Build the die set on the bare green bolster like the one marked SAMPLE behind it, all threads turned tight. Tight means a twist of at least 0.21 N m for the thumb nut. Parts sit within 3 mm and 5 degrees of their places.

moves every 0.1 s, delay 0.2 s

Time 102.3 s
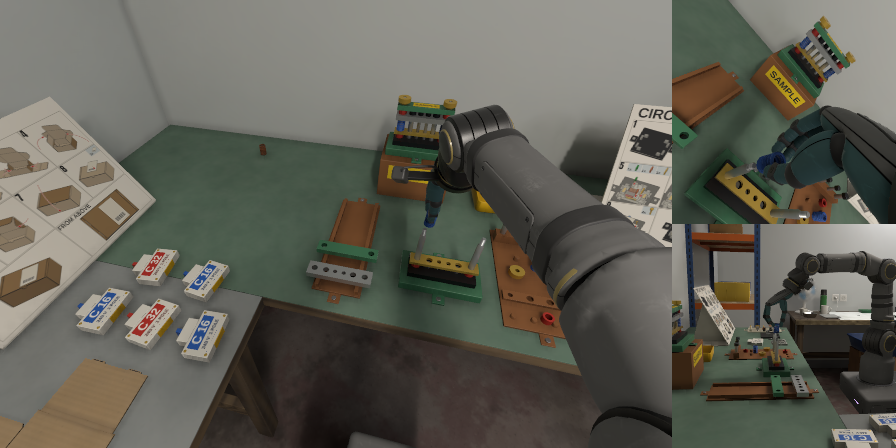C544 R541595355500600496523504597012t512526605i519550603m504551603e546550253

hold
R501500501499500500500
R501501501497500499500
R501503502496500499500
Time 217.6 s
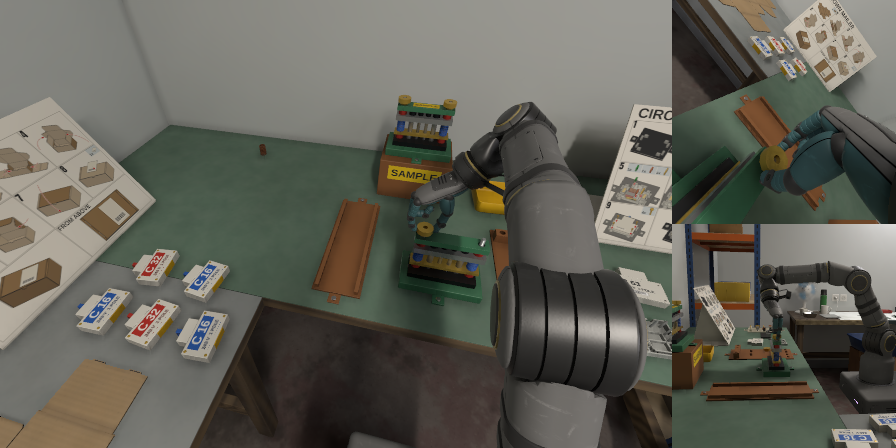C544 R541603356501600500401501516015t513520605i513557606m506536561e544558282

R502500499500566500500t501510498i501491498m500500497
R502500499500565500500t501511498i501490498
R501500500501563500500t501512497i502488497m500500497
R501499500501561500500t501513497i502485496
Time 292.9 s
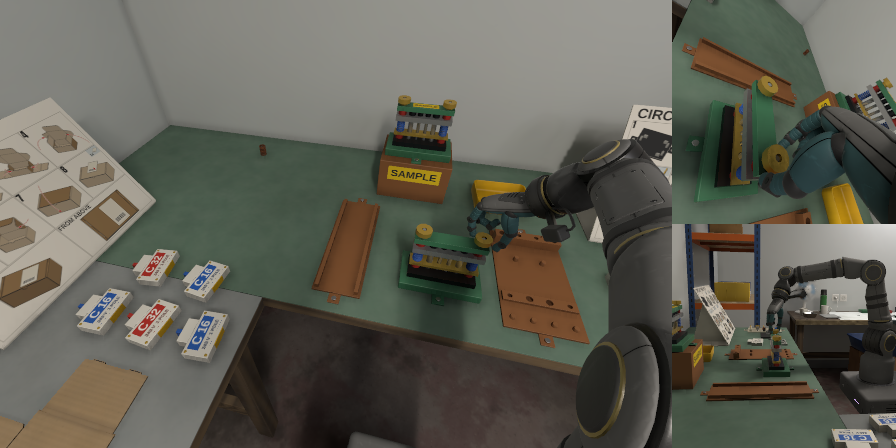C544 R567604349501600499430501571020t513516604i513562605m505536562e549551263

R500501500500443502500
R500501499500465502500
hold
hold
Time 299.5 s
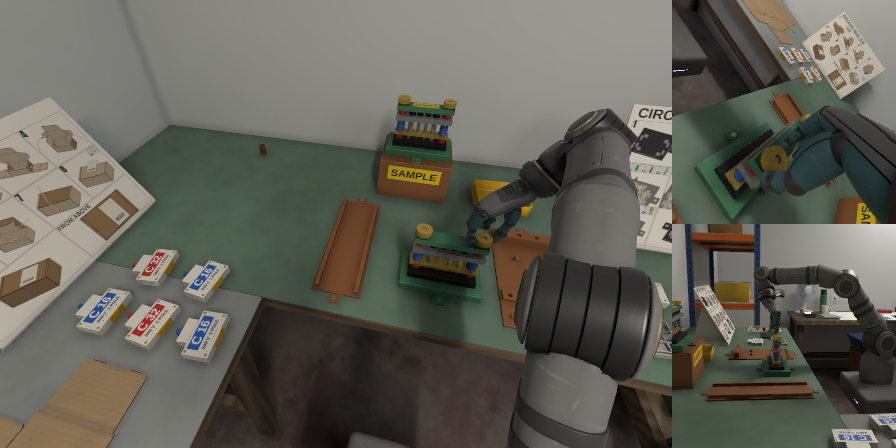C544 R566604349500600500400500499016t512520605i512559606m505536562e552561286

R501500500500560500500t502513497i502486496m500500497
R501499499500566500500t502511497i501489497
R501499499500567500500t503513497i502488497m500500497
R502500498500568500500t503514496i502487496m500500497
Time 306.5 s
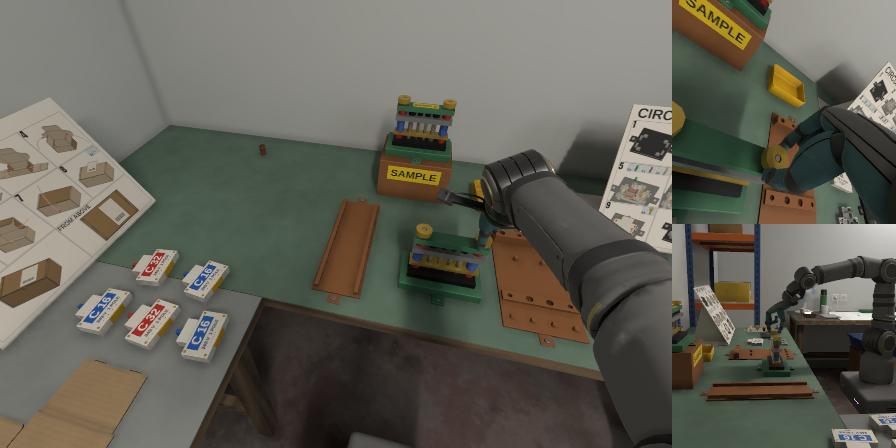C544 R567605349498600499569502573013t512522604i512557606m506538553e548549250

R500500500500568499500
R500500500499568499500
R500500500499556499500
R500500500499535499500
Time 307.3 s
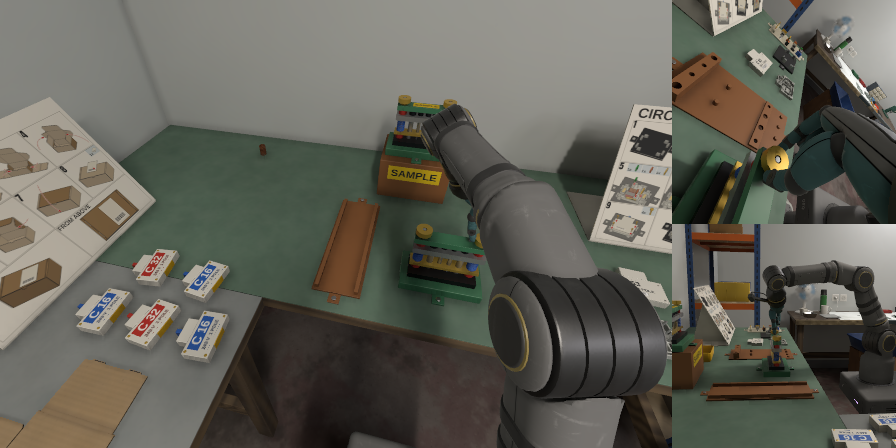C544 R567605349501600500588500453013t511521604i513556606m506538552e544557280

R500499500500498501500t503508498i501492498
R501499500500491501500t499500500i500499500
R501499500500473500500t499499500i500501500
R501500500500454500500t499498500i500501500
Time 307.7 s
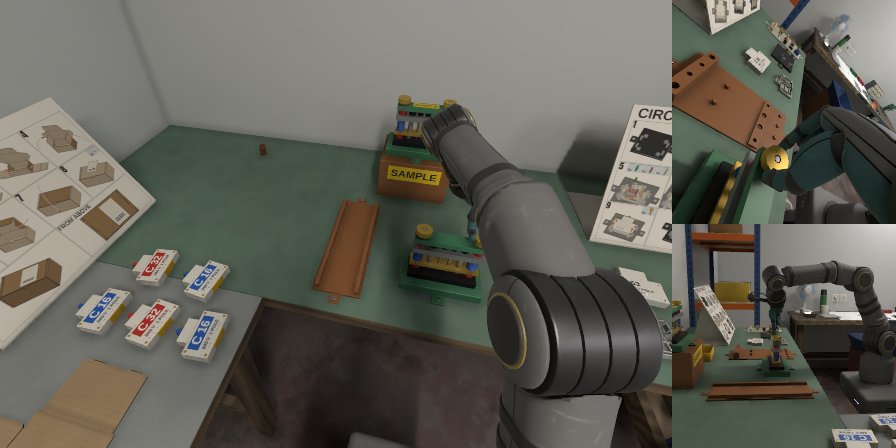C544 R567605349500600500588500453013t512521605i513556606m506538552e544557280

R501500500500440500500t500498500i500502500
R501500500500434500500t500498500i501502500
R501499500500432500500t500496500i500505500m500499504
R501499500500432500500t501498500i500503500m500498506
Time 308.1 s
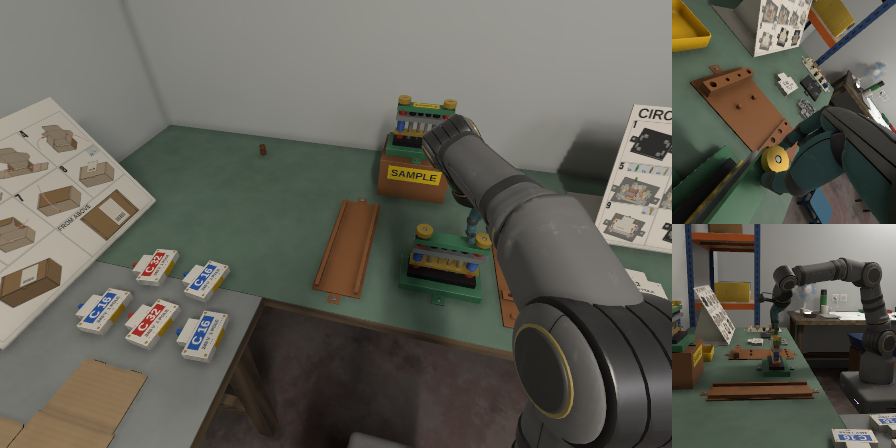C544 R567605349500600500600500495018t511518605i513559606m506538552e545552269

R501499500501432500500m500498506
R501499501501433500500m499500505
R501499502501435500500t501500500m499501504e513501480
R501498502501438500500
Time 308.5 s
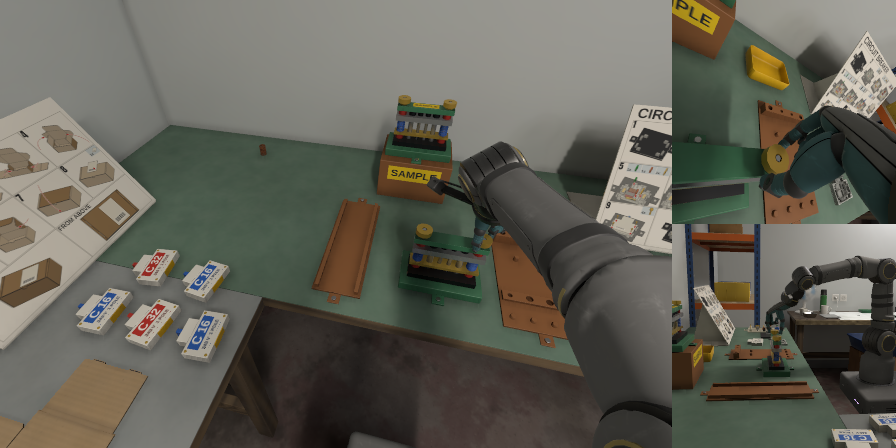C544 R567605349499600499573501569021t511516605i513563606m506536558e547549252

R502499502501439500500m500500502
R502499502501439500500
R501499502501437500500
R499498502502434501500
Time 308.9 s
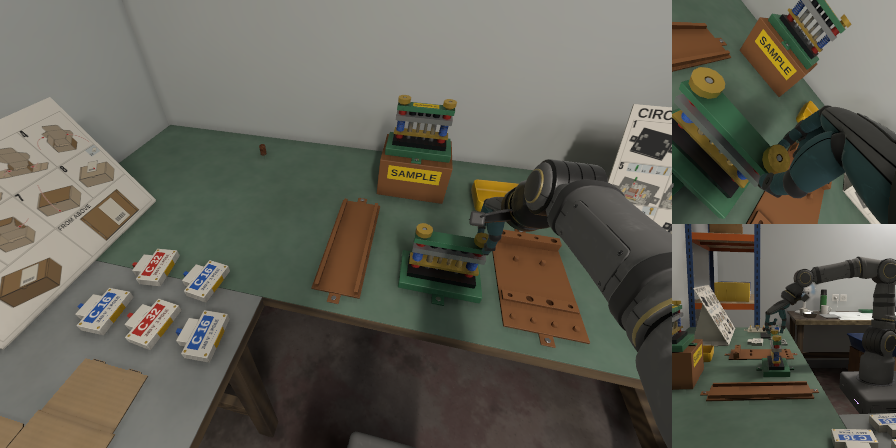C544 R566605349500600498507502600021t512516605i513563606m505537561e551550247

R499498502502432501500
R499498502502431501500
R499500502501431501500
R499501501500431501500
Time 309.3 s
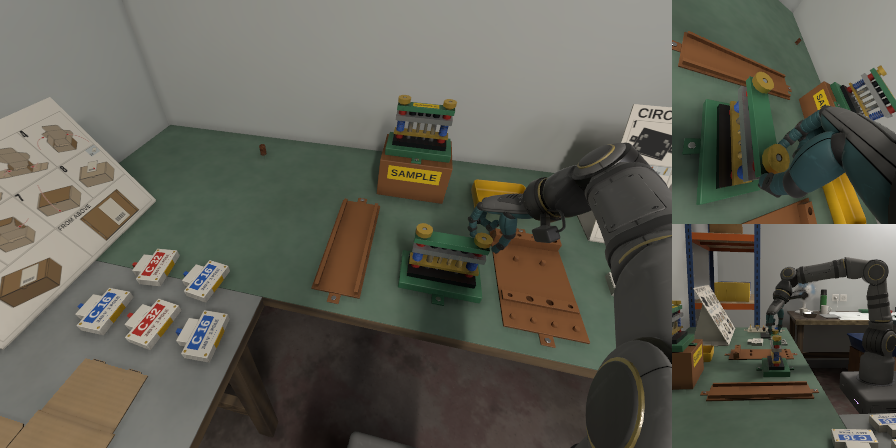C544 R566605349501600498437502577021t512516605i513563606m505536562e548552263

R500501500500443502500
R500501499500465502500
hold
hold
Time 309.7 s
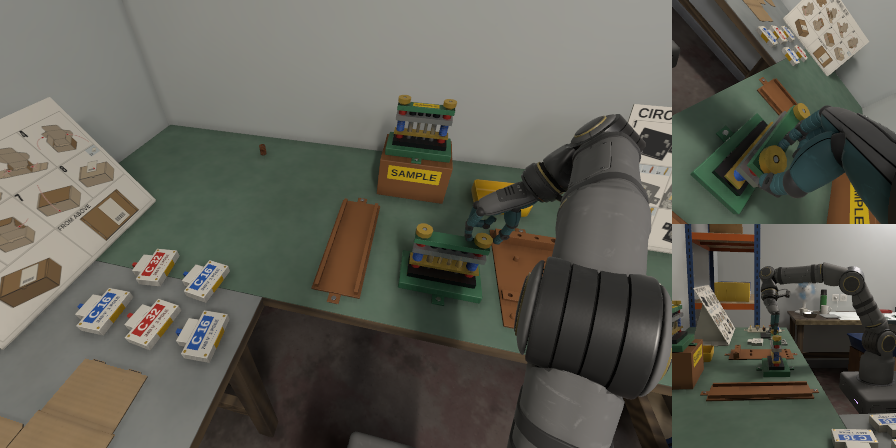C544 R566605349501600500401501510021t512516605i513563606m505536562e550560284

hold
hold
Rt501506500i500493500
R501500500499501500500
R501500500500505500500t500506500i500492500
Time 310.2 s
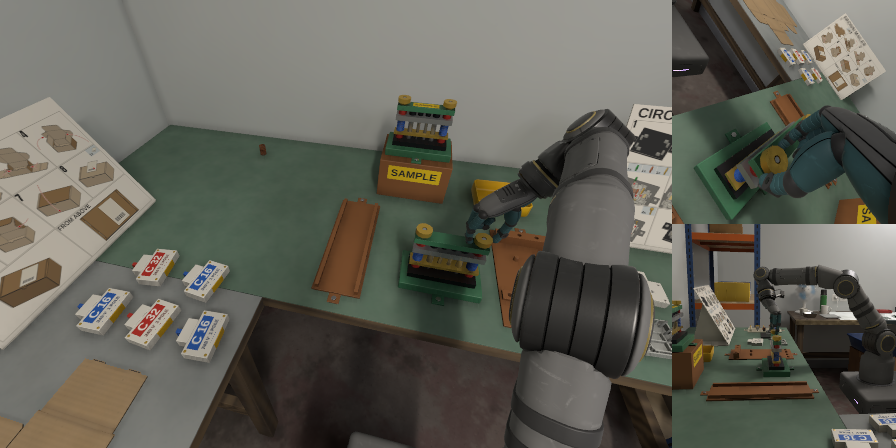C544 R566605349500600500400500497021t512516605i513563606m505536562e551562287

R501500500500511500500t500502500i500496499
R501499500500529500500t501507498i501490497m500500499
R501499500500547500500t502513496i502485495m500500497
R501499500500561500500t502516496i502483495
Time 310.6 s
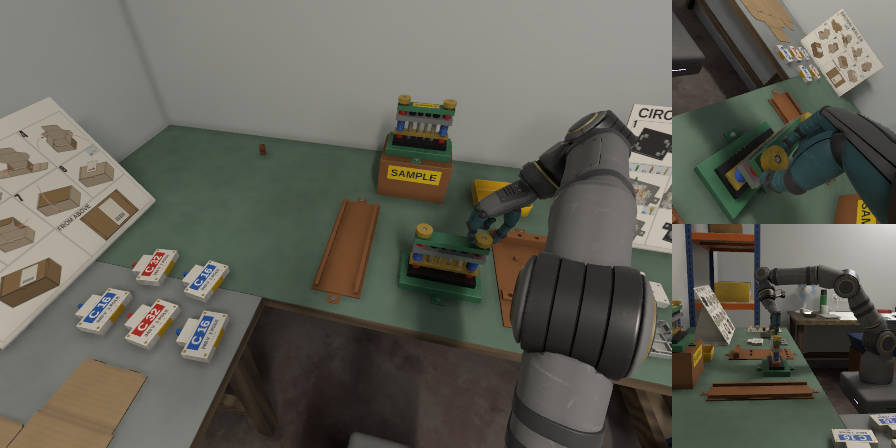C544 R566605349500600500400500502016t512519605i513558606m505536562e551562286

R501499499500566500500m500500497
R502499499500568500500t505515496m500500497
R502500499500567500500t507515496
R502500499500566500500m500500497
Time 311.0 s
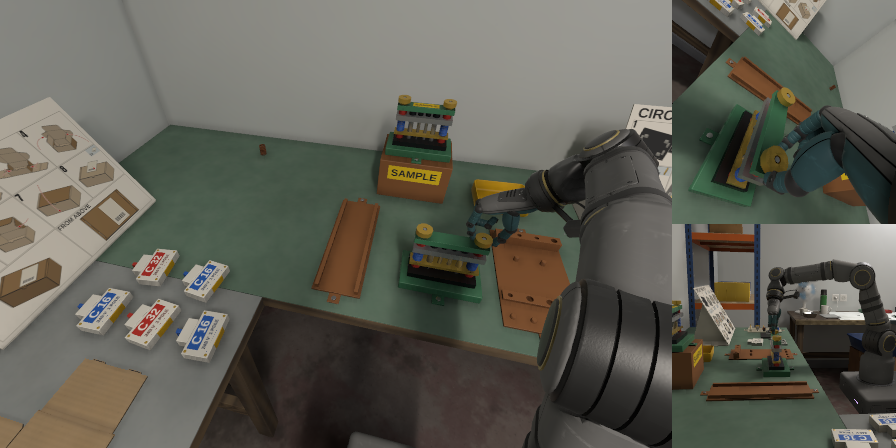C544 R566605349500600499420501560013t509521604i513555605m505536559e548554270

R502499499501563500500
R502498500502562499500
R502498500502562499500t508513497m500500498
R502499500501563498500
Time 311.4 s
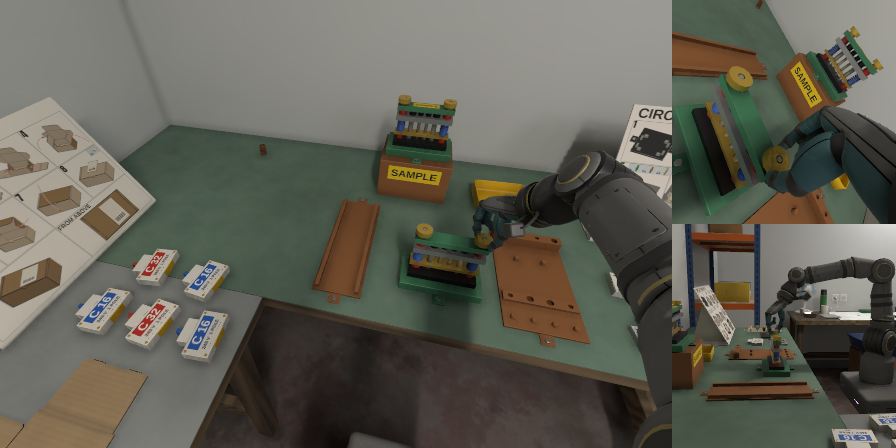C544 R566606349499600498485502599012t509522604i513557606m505536556e551550250

R502499499500565499500
R502498499501558498500t509513497m500501499
R502498499501546498500
R502498499500534498500
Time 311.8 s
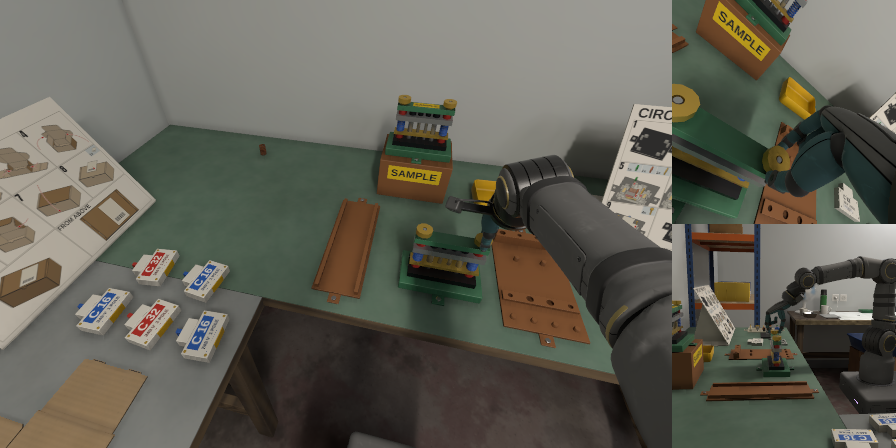C544 R566605349498600499554502584012t509522604i514557606m505536554e548550248

R501499499499527499500t511514497m500501499
R501499499499524500500
R500499499500523500500
R501500500500499500500
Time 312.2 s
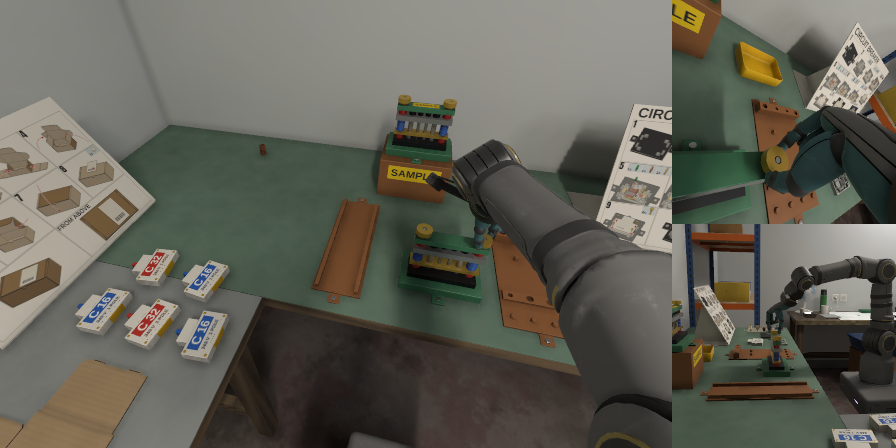C544 R566605349500600501586500551013t509521604i514556606m505538553e546550255

Rt512515496i501485495
hold
R500500500
hold
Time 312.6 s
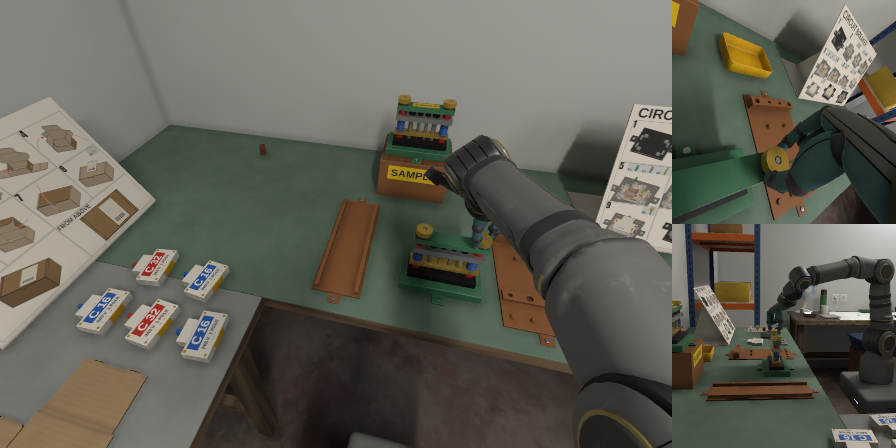C544 R566605349499600501589500545014t510521604i514556606m505538552e546551256

Rt509514496i501487496
R500499500t504506499i500494499
R500499500500500500500t500499500i500499500
R500499500500499500500i500501500
R500499500499498500500t500498500i500501500
R500499500499496500500t500498500i500501500
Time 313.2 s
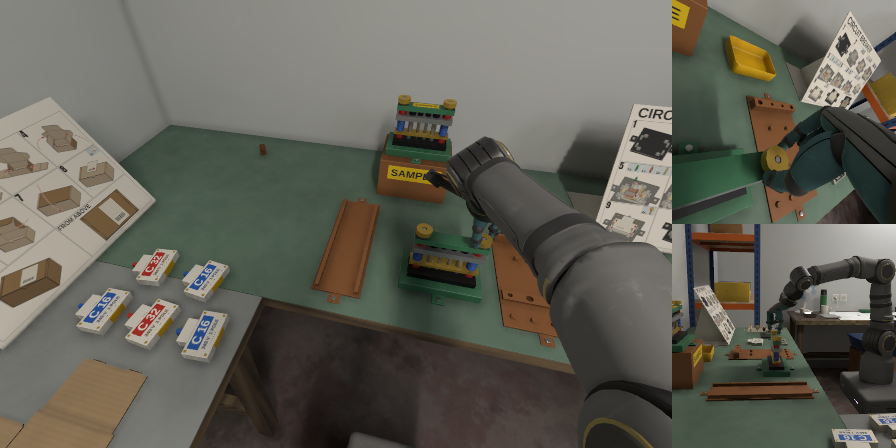C544 R566605349500600501588500547015t510520604i514557606m505538552e546550256

R501499500499493500500t500496500i500503500
R501499500500481500500t502494500i500507499m500499504
R501499500500466500500t502496500m500498506
R501499500500466499500i499504499m500499507
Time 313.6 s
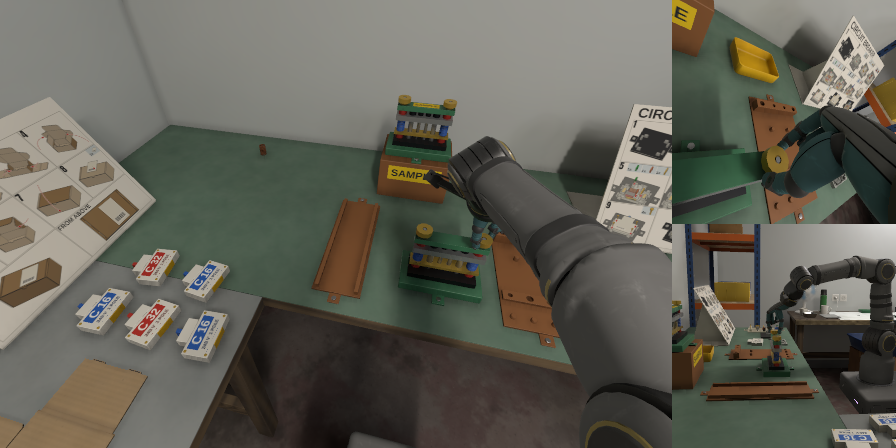C544 R566605349500600500586500551018t510518604i514560606m505538552e546550255

R501499500501478499500i499501500m500500506
hold
Ri500499500
Rm500500501
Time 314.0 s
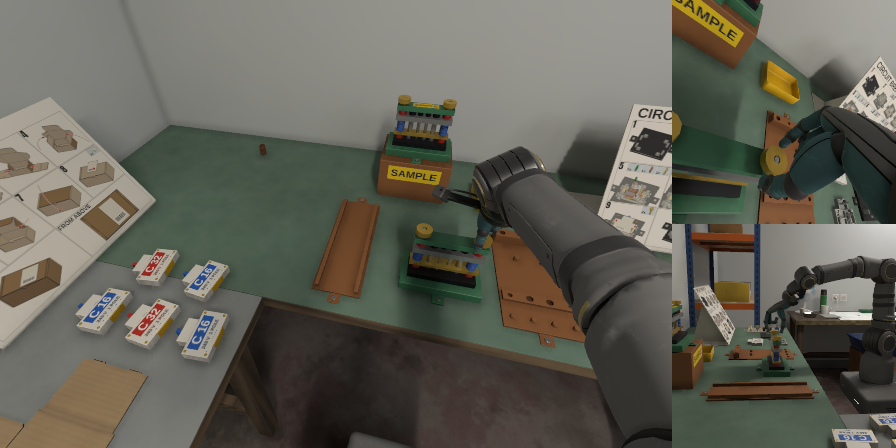C544 R566605349501600500564500577024t512514604i513565605m505537560e547550249

Rm500500501
Rt501504500i500497500
R501501500499500501500t501505500i500496500
Ri500496500
R501501501499501501500t500504500i500496500
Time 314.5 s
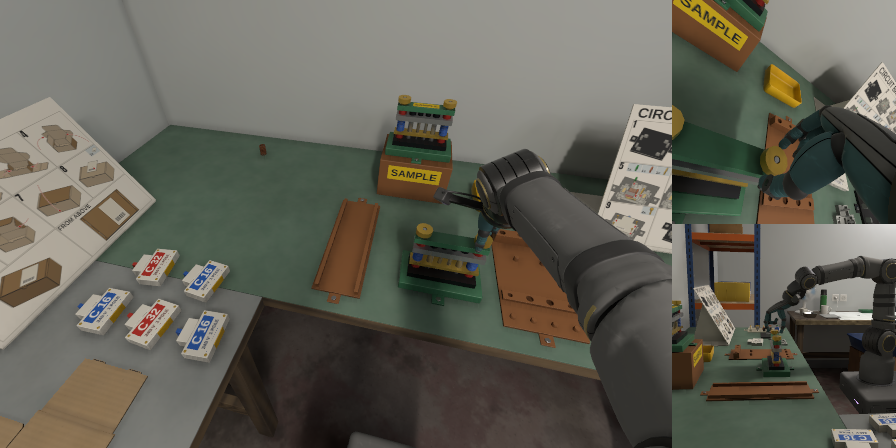C544 R566605349501600500563499578022t512516604i513563605m505537562e547550249

Rt500504500i500496500
Ri500496500
R501500500500501500500t500499500i500496500
Rt500502500i500498500
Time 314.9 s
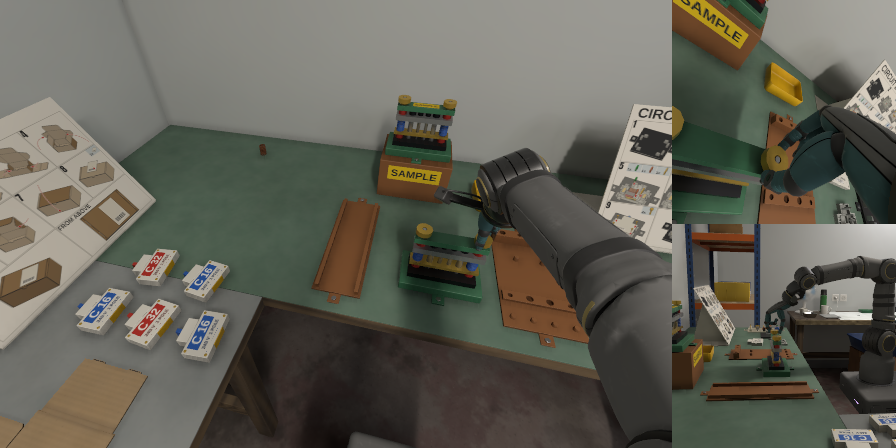C544 R566605349500600499563501577016t513520604i513559605m505537562e547550249

R501500500500502500500t501516496i502485496m500500498
R501500500500506500500t503529489i504474489m500500497
R501500500500511500500t504534484i506468484
R501500501500514500500t504533485m500500497
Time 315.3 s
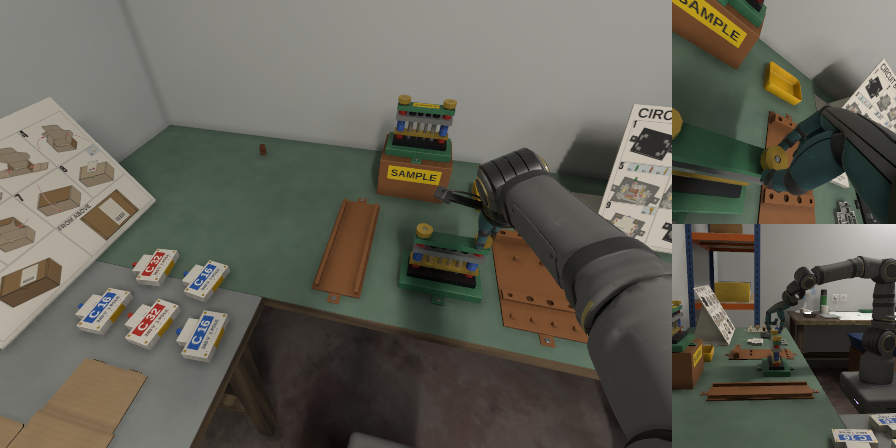C544 R566605349500600499565501576013t513521604i513557605m505537561e547550249

R501500501500514500500t504534485i505468484
R501500500500514500500m500500497
R501500500500515500500
R501500500500515500500
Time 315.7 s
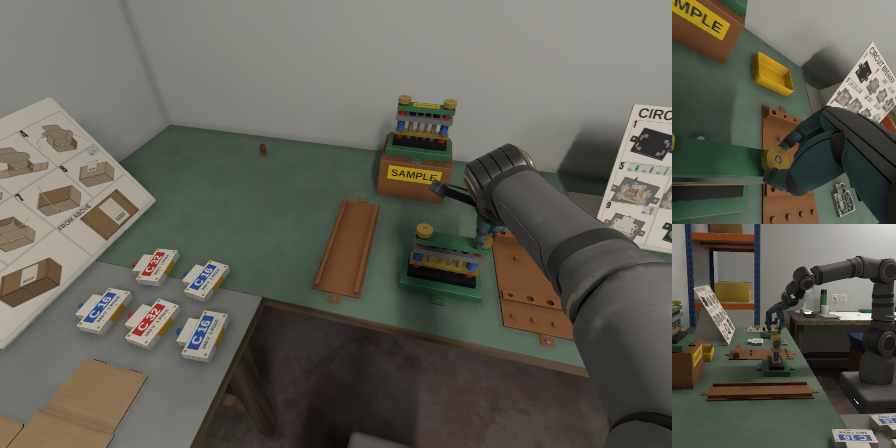C544 R566605349500600500575501566012t510522604i513556605m505537558e547550251

R501500499500515500500t509534484m500500498
R502500499500515500500
R502500499500515500500
R501499499500515500500m500500498
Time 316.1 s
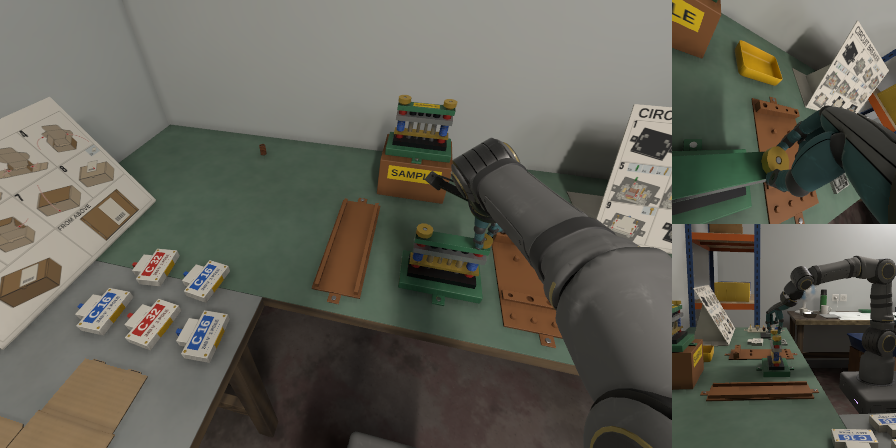C544 R566605349499600500586501552011t508523604i514555605m505537555e546550254

R501500499500514500500t513534484
R502500498500511500500
R502500498499508500500
R502499498499506500500t516534484m500501499
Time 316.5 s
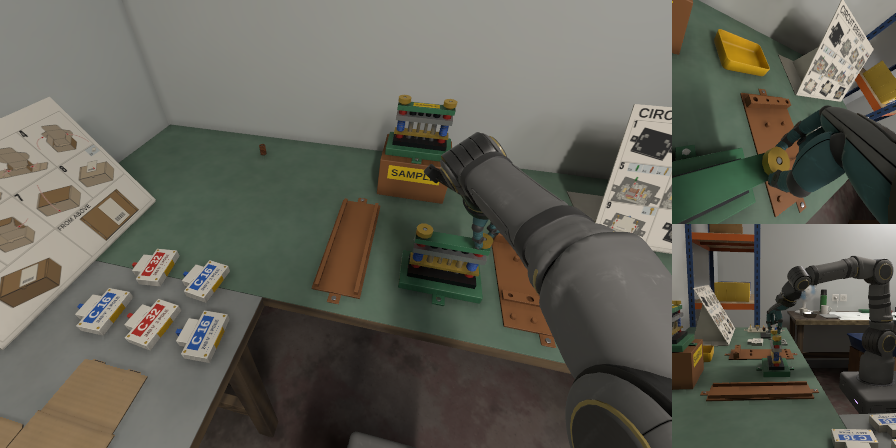C544 R566605349500600500593500537010t505523603i515555605m505537553e546551258

R501499498499506500500
R501500498500506500500
R501500498500506501500t518534484i504470485
R501500498500506501500
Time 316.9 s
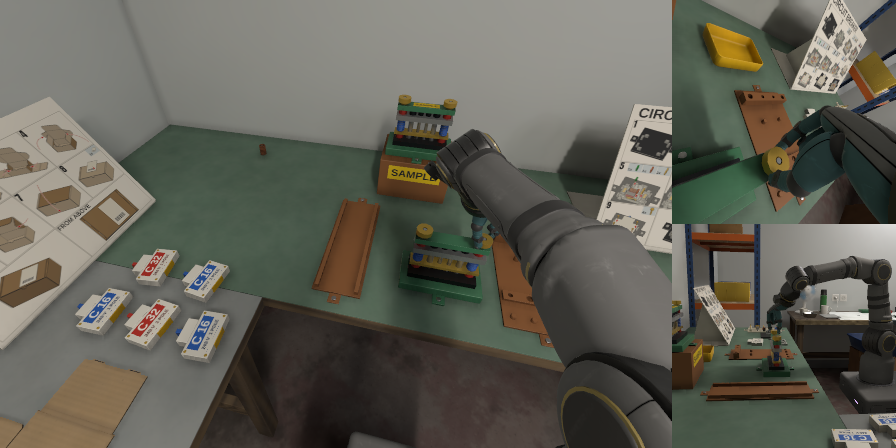C544 R566605349500600500595500531011t505523603i515555605m505538553e546551260

R501500498500506500500
R501500498500506500500
R501500499499506500500t517535483
R501500500500499500500
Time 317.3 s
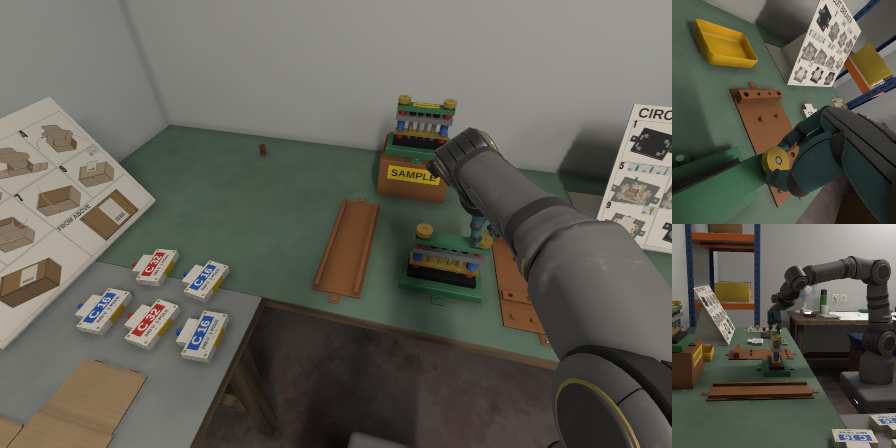C544 R566605349500600500597500525012t508522604i514555605m505538552e545551261

hold
hold
Rt516535482i505471486
hold
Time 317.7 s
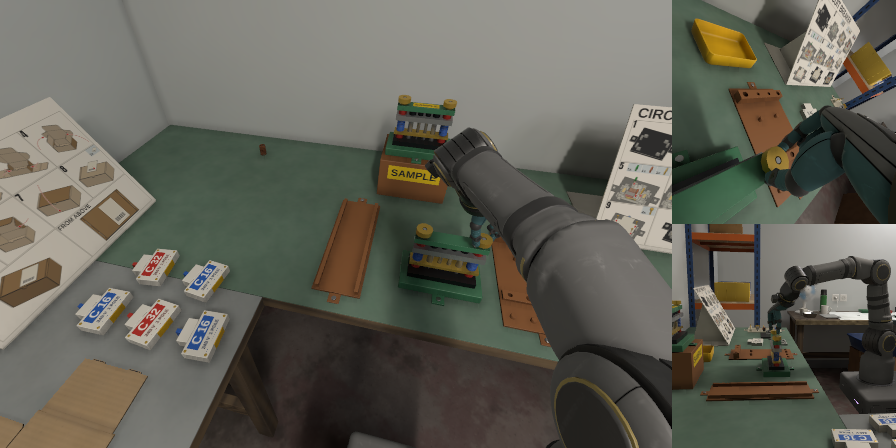C544 R566605349500600501597500526012t509522604i513555605m505538552e545551261

Rt511523492i502481493
Rt502504499i500497499
Rt500499500i500501500
Rt500499500i500501500
Rt501498500i500501500
R500499500t501498500i500502500
R500497500t502492500i500508500m500499503
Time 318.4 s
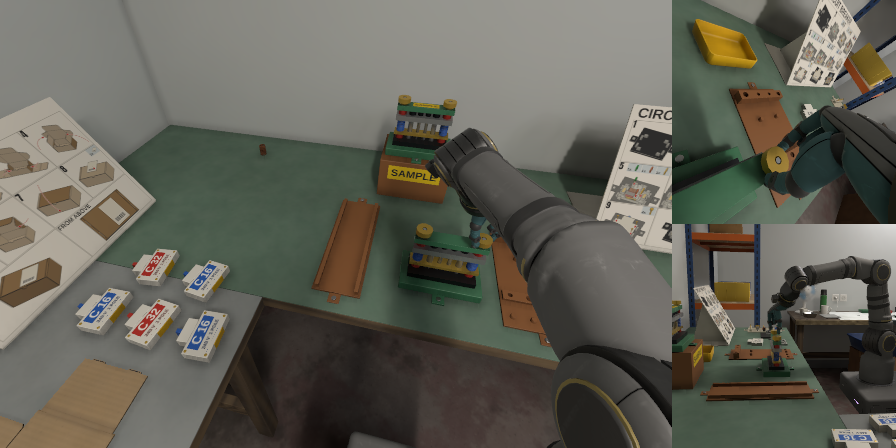C544 R566605349500600501597500526016t508520604i513558605m505538552e545551261

R500490500t503488500i500516500m500499506
R501482498500498500500t503485500i499518500m500499507
R501474494500495500500t503484500i500518500m500499506
R501472488500490500500t502483500i500516499m500500504
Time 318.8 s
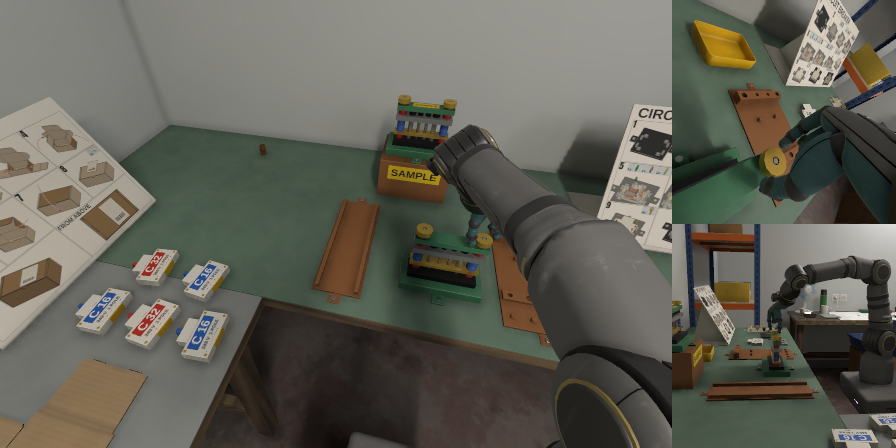C544 R566603349500600501597500525029t510511604i513569605m505537556e545551261

R500478482500485500500t501485499i500512499m500500503
R500486478500481500500
R500492476500479500500
R500495475499479500500
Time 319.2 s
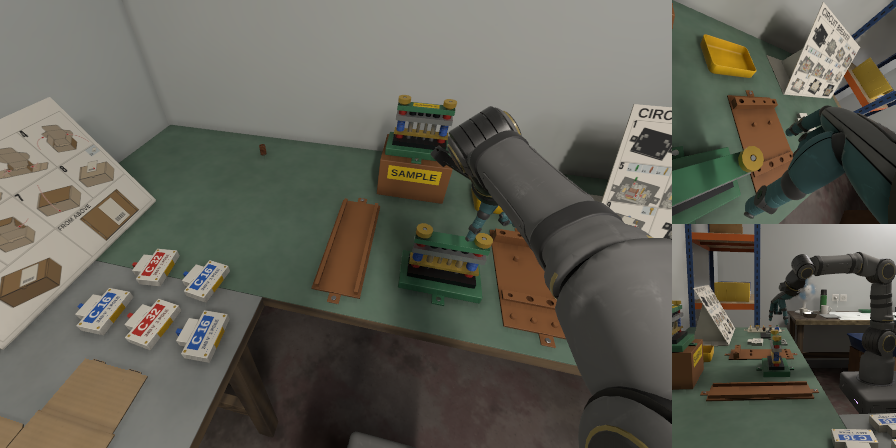C544 R566595345500600501593500537058t513492604i513588604m505536562e546550255

R501495475499479500500
R500495476499479500500
R500495476500478500500
R500496476500479500500
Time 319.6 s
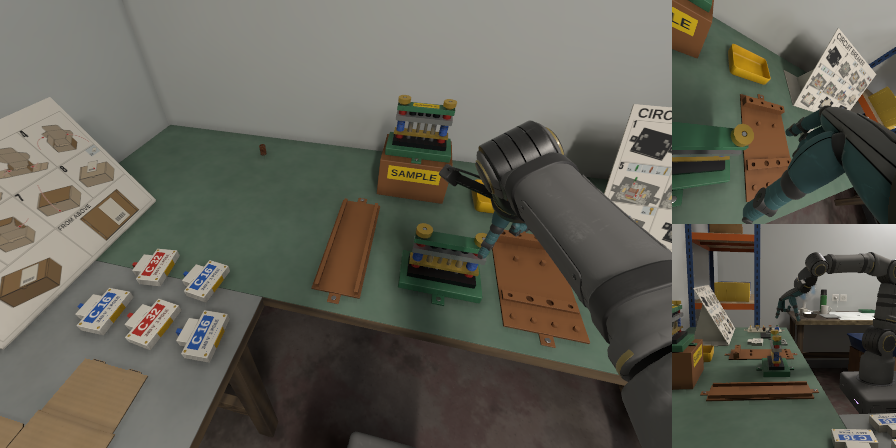C544 R566593336500600500580500559060t513489603i513587604m505536562e548551242

R500496477500480500500
R501496481500483500500
R501497486499487500500
R501498491499492500500
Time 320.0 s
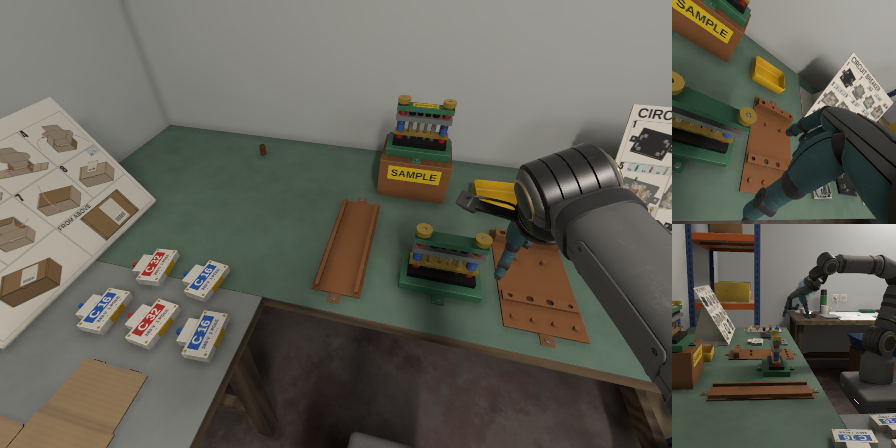C544 R566592328500600500563500577060t513489603i513587604m505536562e550553229

hold
hold
hold
hold
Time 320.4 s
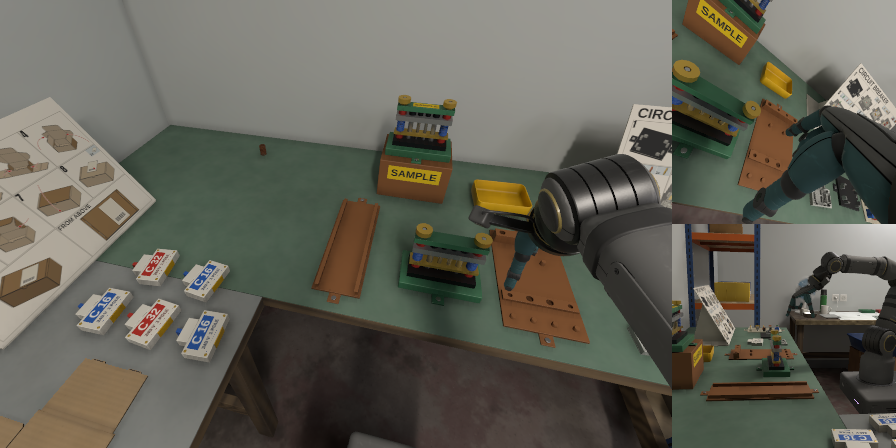C544 R566591325500600500556500583060t513489603i513587604m505536562e552555224

hold
hold
hold
hold
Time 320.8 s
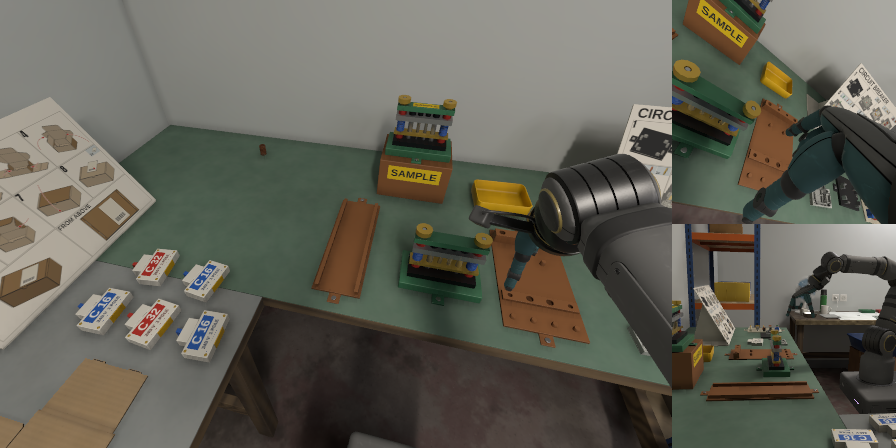C544 R566591325500600500556500583060t513489603i513587604m505536562e552555224

hold
hold
hold
hold
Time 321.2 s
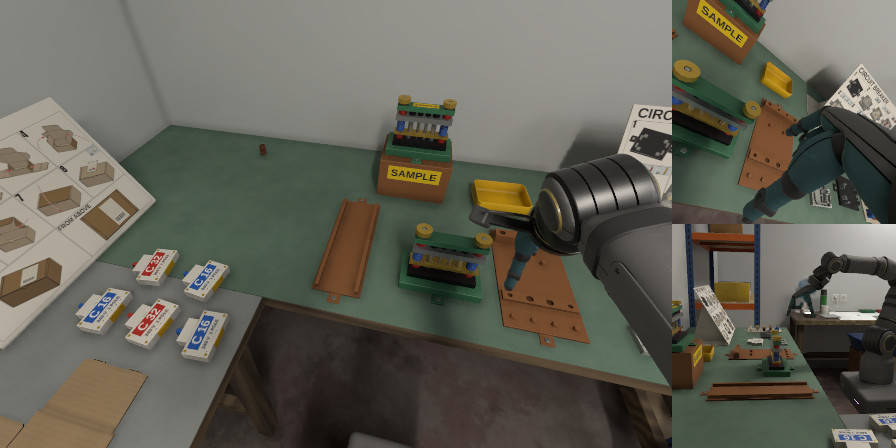C544 R566591325500600500556500583060t513489603i513587604m505536562e552555224

done
